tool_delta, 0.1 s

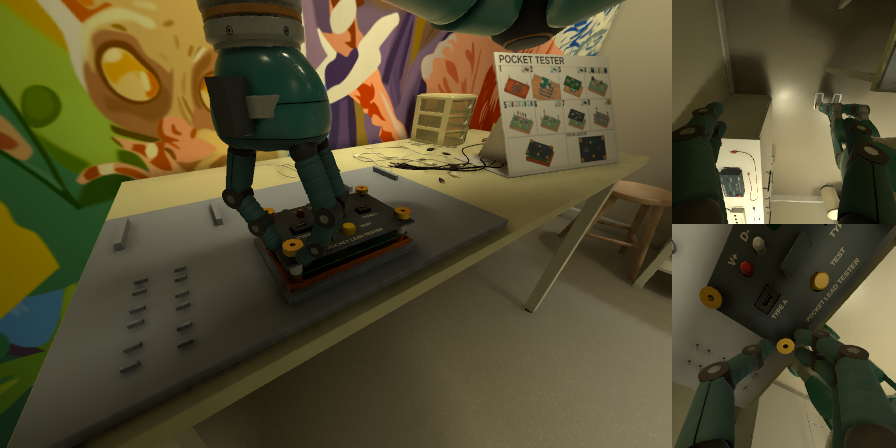R -44 130 188, 4 100 -1, 94 -4 -33, 22, tips 0 -20 145, 12 19 146, -12 19 147. L -557 -180 -146, 0 100 0, 86 0 52, 126, tips 0 75 145, 12 -74 147, -12 -74 147. Base. Head -31 31. Camera 206, 0 51 86, 100 0 0

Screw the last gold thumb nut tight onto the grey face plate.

R499500499500502442501t500501500i500500500m500500500 L500500500 B500500500 E501500
